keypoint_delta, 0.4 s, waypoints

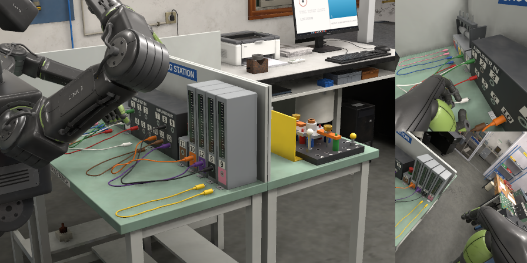R -149 270 1298, 0 100 0, 85 0 53, 96, tips 15 -12 123, 21 106 124, 4 106 125, -13 107 122, -28 104 102. L -263 610 1954, 46 86 21, 50 -6 -86, 7, tips 17 -31 106, 18 -63 108, 7 -43 74, -10 -40 66, -21 -39 60. Base. Camera 710, -1 31 95, 100 3 0

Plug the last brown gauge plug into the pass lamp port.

R500500501499500499499500499 L515548476499501504495498512t500500500i500500500m500500500r500500500l500500500 B500500500
